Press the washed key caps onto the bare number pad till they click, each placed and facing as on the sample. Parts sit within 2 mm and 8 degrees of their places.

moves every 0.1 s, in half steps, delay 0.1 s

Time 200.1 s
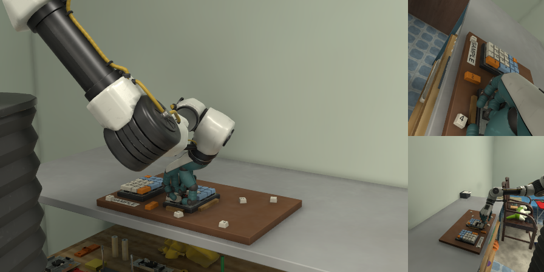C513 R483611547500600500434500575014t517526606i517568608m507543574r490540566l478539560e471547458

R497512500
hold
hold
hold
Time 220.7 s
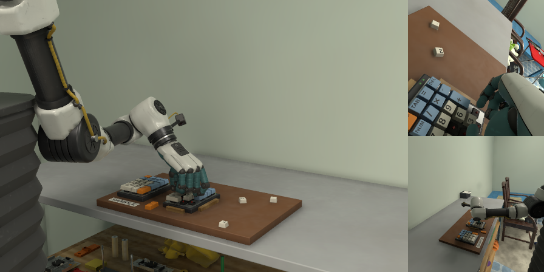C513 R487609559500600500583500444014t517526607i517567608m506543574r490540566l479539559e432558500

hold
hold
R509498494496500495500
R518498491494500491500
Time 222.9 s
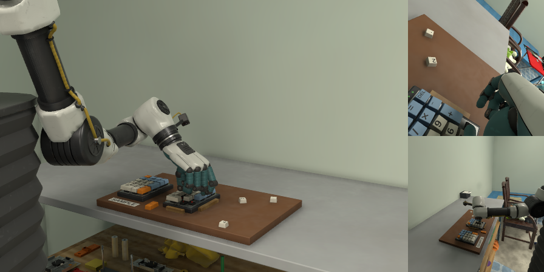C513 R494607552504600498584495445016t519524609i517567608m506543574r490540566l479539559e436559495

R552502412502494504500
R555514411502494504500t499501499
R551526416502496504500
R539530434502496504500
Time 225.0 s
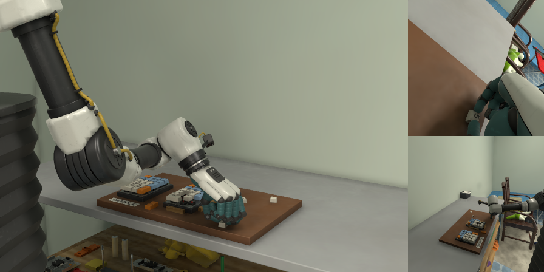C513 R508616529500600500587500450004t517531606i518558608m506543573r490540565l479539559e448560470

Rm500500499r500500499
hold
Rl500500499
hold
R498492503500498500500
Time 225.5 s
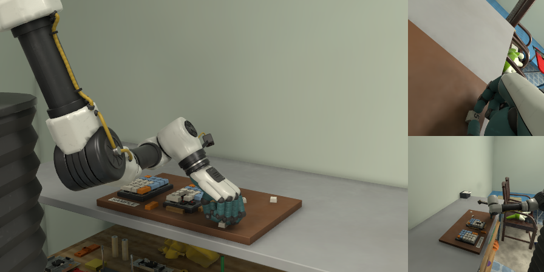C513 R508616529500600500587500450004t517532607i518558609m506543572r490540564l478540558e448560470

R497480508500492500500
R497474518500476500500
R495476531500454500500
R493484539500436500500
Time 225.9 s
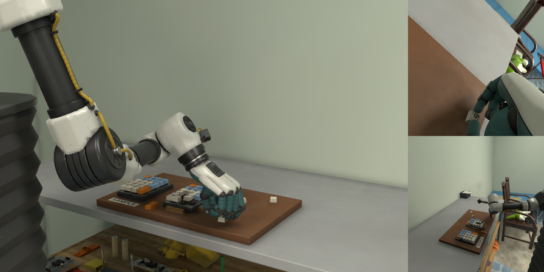C513 R508612532500600500593500464004t517532607i518558609m506543572r490540564l478540558e449560469

R489490544500426500500
R486494544501420498500
R484498545501418498500
R483498542500418500500
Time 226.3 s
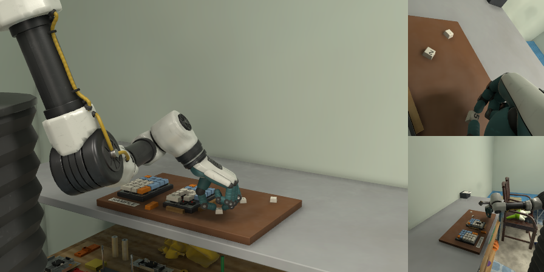C513 R506611541500600499599500516004t517532607i518558609m506543572r490540564l478540558e448559463

R481498541502418501500
R479496537502418501500
R478492536502418501500
R476486534502418501500
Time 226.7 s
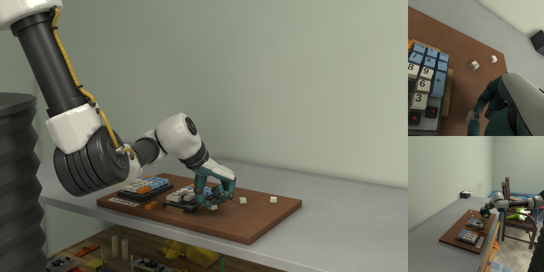C513 R502611548500600499575501566004t517532607i518558609m506543572r490540564l478540558e453557458

R474478533502418501500
R473474532502418501500
R473474532502418501500
R473480532502418501500
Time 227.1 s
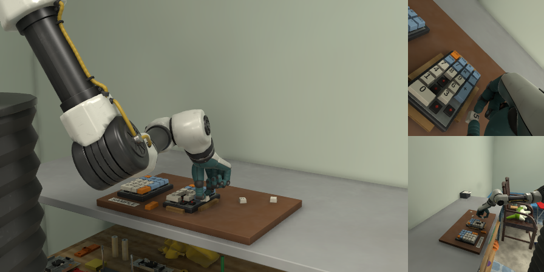C513 R497607554501600499529500596004t517532607i518558609m506543572r490540564l478540558e462552457

R471488531502418501500
R471492531499418502500
R471494531499416502500
R471496531500418503500
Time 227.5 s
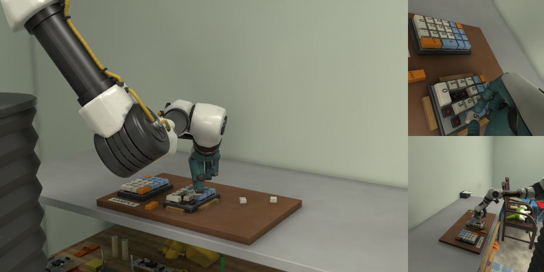C513 R492606560501600499474501596004t517532607i518558609m506543572r490540564l478540558e468549466

R470496533500416503500
R471498531499422502500
R474498531500426500500
R481502523500442500500
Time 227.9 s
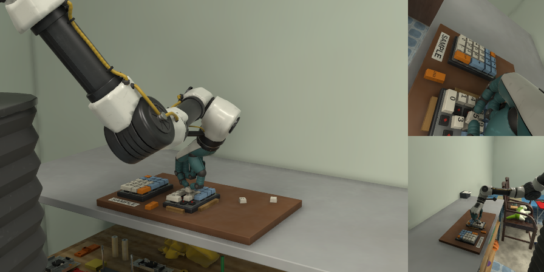C513 R487607566501600500428501569004t517532607i518558609m506543572r490540564l478540558e468549483

R487502515500462500500
R494504505499482502500
hold
hold
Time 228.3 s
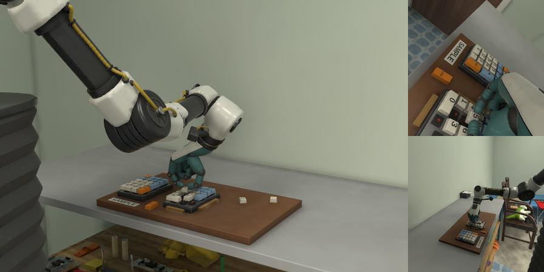C513 R486608569500600500417500555004t517532607i518558609m506543572r490540564l478540558e466548492

hold
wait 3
R497496498
hold
hold
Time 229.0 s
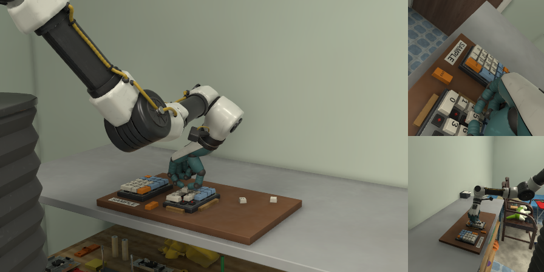C513 R486608568500600500417500556004t517532607i518558609m506543572r490540564l478540558e466548492

hold
R498498496
R497498493501502498500
R497502493
R498504496
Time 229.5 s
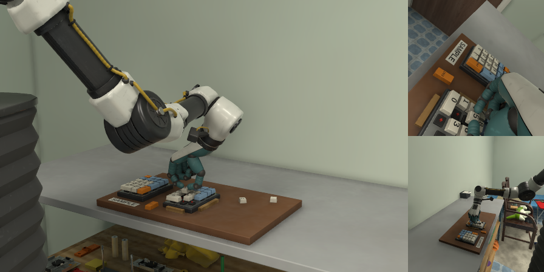C513 R486608568500600500417500556004t517532607i518558609m506543572r490540564l478540558e466548490

R498506499
R497506500
R498504499
R498502499
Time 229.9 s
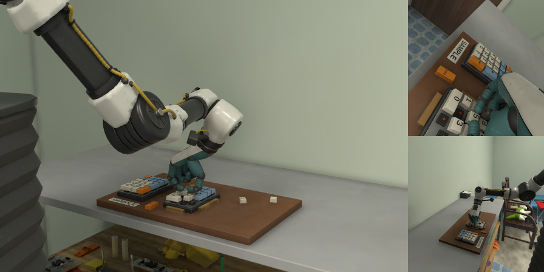C513 R486610568500600500417500556004t517532607i518558609m506543572r490540564l478540558e466548491

hold
hold
Ri500499499
hold
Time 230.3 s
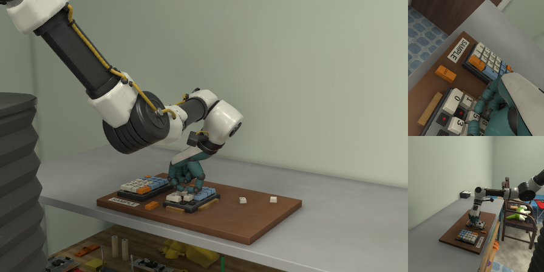C513 R486610568500600500417500556004t517532607i518558608m506543572r490540564l478540558e466548491

Rt500499500i500501500
Rt500496500i500503500
Rt499494500i499506500
Rt500495500i499511500m500500501r500500501l500500501
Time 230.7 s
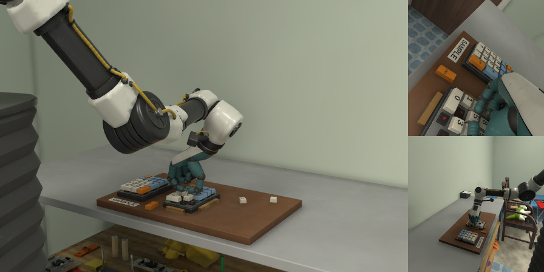C513 R486610568500600500417500556009t517528607i518560608m506543572r490540564l478540558e466548491

Rt500498500i498511500
Ri498509500m500500502
Ri499505500r500500501l501500501
hold
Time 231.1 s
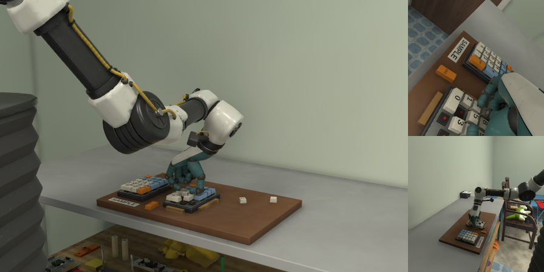C513 R486610567500600500417500556016t517526607i517571607m506543574r490540565l478540559e466548491

R498494499
R498490499i500499500
R498488499i500497500
Ri501496500
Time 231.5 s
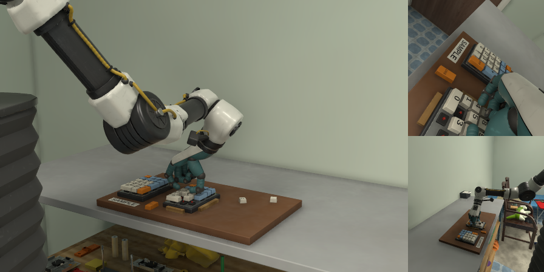C513 R486609568500600500417500556016t517526607i517571607m506543574r490540566l479539559e466548490

hold
Ri500498500
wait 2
R487496508502500504500
R477498516506500509500
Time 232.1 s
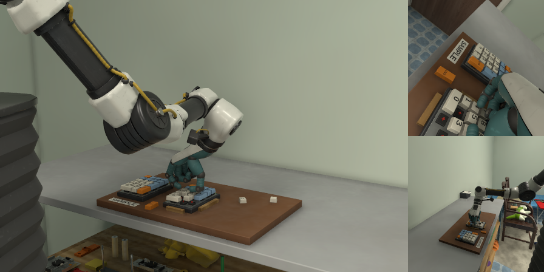C513 R486609568500600500417500556014t517526607i517568607m506543574r490540566l479539559e466548491

R476500517506500509500
R486502510504500505500
R492506504
R496512499
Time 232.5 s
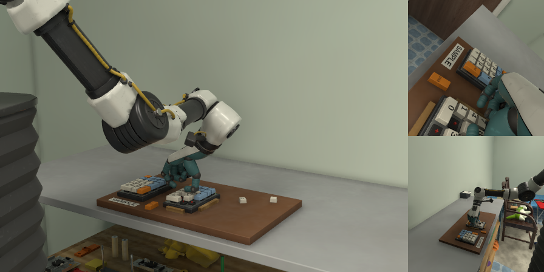C513 R482609570495600503418494556014t517526607i517568607m506543574r490540566l479539559e465548492

R496516499
R496518499
R496516499t500500501
Rt500500502
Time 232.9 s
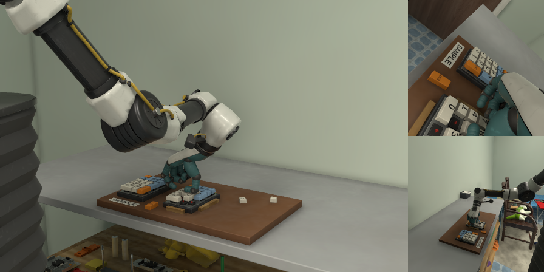C513 R483610571496600504418495556014t517526604i517568607m506543574r490540566l479539559e465548493

Rt500500503
hold
Rt499499504
R493506500
R493494500
R491484499t499498504
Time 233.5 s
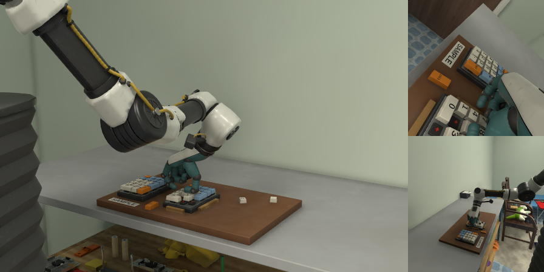C513 R483610570496600503417495556014t517527606i517568607m506543574r490540566l479539559e465548493

R489478495
R475478487498498499500t500500501
R454482475498494496500t501501498
R436492465496494495500
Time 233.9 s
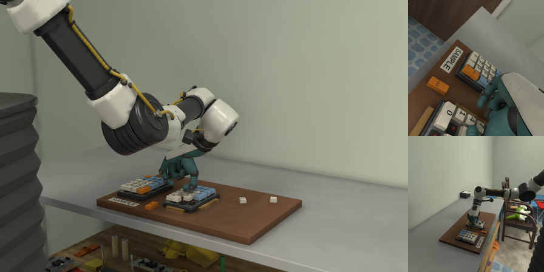C513 R479607569496600502417495556015t517525609i517568607m506543574r490540566l479539559e464550488

R429502462496494495500
R437516468496494495500t500500499
R453528477
R473530486498496499500
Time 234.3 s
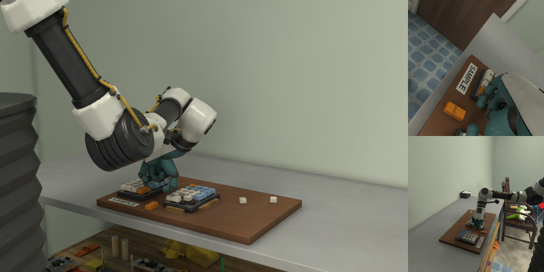C513 R467609563500600500415500552014t517526607i517568607m506543574r490540566l479539559e457556480

R487526494
R497516498
R498508499
hold
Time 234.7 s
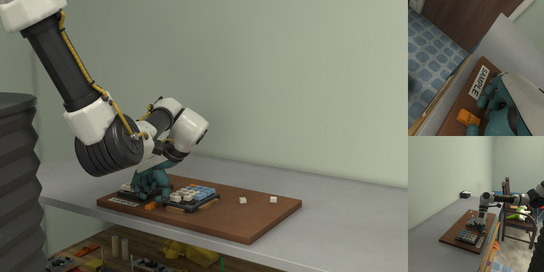C513 R465614561500600500414500551014t517526606i517568607m506543574r490540566l479539559e455556481

hold
hold
R498502499t500505500i500495500
R500508500
R500508500
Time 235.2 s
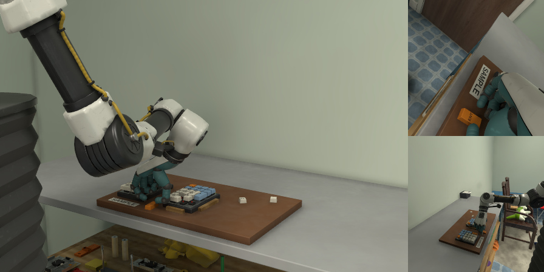C513 R465615561500600500414500551011t517528606i517566608m506543574r490540566l479539559e455556481

Ri500495500
Rt500501500i500495500
Rt500497500i501495500
Rt500496500i501495500
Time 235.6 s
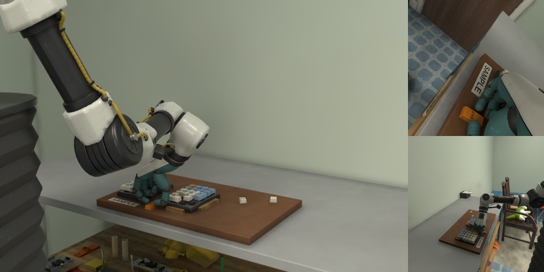C513 R465616561500600500414500551005t517531606i518560608m506543574r490540566l479539559e455556481

Ri501495500
Ri500495500
Ri500495500
Rt500501500i500499500
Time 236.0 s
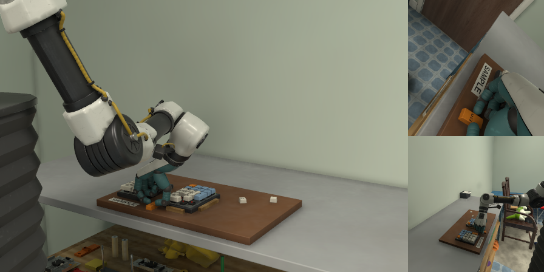C513 R465616561500600500414500551006t517527606i519555608m506543574r490540566l479539559e455556481

R498498499i500500499m500501499r500500499
Rl500500499
Rm500500498
Rr500501499
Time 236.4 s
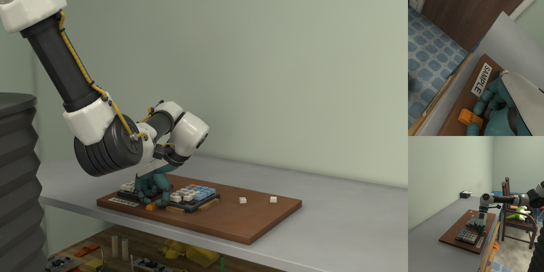C513 R465616561500600500414500551006t517528607i519555608m506544573r491540565l479540559e455556481

R498490499
R497474500
R500462503500508500500
R507458505500518500500
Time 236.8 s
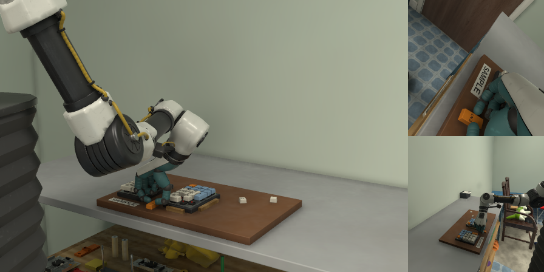C513 R465613561500600500414500551006t517528607i519555608m506543572r491541564l479540558e456556480

R515464506500536500500
R525470510500554500500
R531480512500570500500
R532488510500578500500
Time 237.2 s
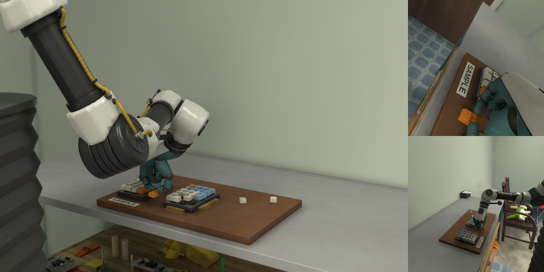C513 R469607563500600500432500573006t517528607i519555608m506543572r491541564l479540558e458555473

R529494508500582500500
R527496504501584498500
R524498500501584498500
R522498496501584498500
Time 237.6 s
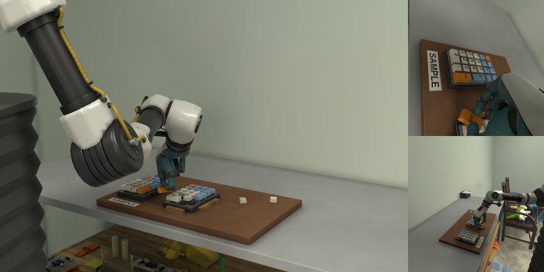C513 R475606564499600500481500598006t517528607i519555608m506543572r491541564l479540558e453558466

R521498495500582497500
R518498491500582497500
R517500490498582499500
R516500487498584499500
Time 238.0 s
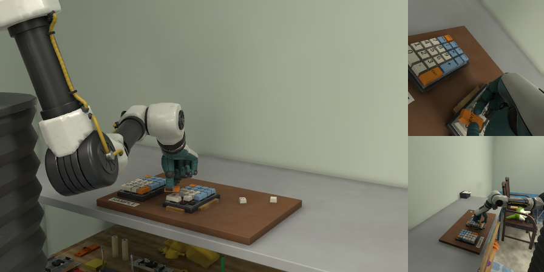C513 R480606563499600500536500593006t517528607i519555608m506543572r491541564l479540558e442561466

R514498488498584499500
R513500485500584497500
R513500485500584497500
R513500485498584499500
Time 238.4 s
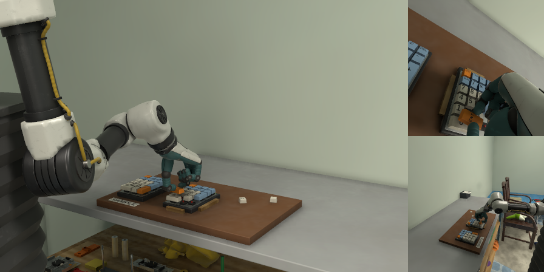C513 R483606560499600501581500559006t517528607i519555608m506543572r491541564l479540558e432563472

R512498486497584500500
R512498486497584500500
R512498486498584499500
R514498488497584498500
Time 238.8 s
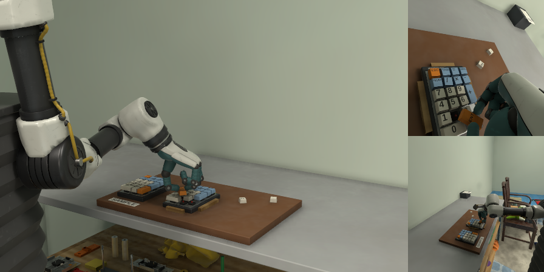C513 R486606557499600501600501506006t517528607i519555608m506543572r491541564l479540558e430563482

R512500489497580500500
R513500492497574500500
R511502495497558500500
R507504497498536499500
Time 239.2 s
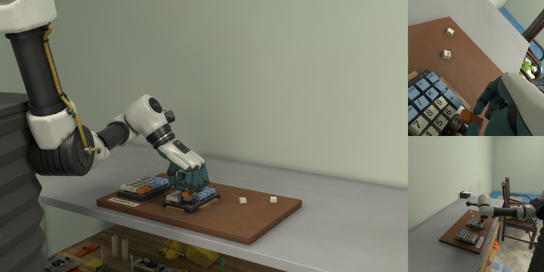C513 R489606555500600500589500455006t517528607i519555608m506543572r491541564l479540558e433560494

R501504498500518500500
hold
hold
hold
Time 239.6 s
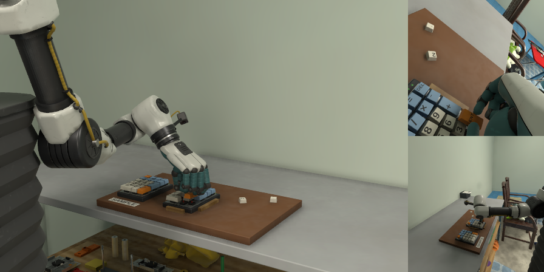C513 R490607555500600500583500444006t517528607i519555608m506543572r491541564l479540558e434559496

R501498496498502499500
R501500491498504499500
R503502492
R501506496
